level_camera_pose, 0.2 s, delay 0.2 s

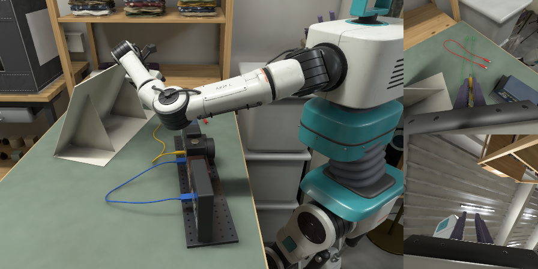R 421 143 1038, -39 -92 -6, -92 38 15, 26. L -135 436 980, 37 81 45, 82 -6 -57, 10. Base. Camera 549, 0 51 86, 100 -1 0
R605536509461408494408538515026 L466609495537581545582494443010 B500500500

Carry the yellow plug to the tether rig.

L468609469549581531566489426000
